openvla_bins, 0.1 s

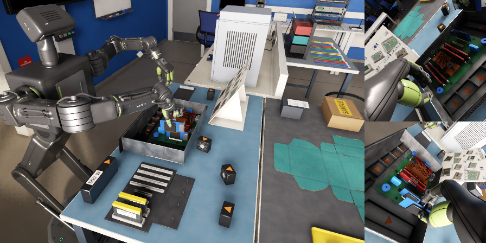R -49 7 1041, 5 84 54, 30 -53 79, 5, tips 14 37 124, 24 56 126, 6 57 125, -10 43 55, -22 42 51. L -96 -206 1299, -2 83 55, -84 -32 44, 13, tips 15 -33 125, 24 -61 125, 7 -61 125, -10 -40 66, -22 -39 60. Base. Camera 745, 3 -83 -56

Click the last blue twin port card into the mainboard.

134 120 142 127 128 127 0 128 128 128 128 128 128 128 128 128 128 128 128 128 128 128 128 128 128 128 128 128 35 128 128 128 128 128 128 128 128 128 128 128 128 128 128 128 128 128 128
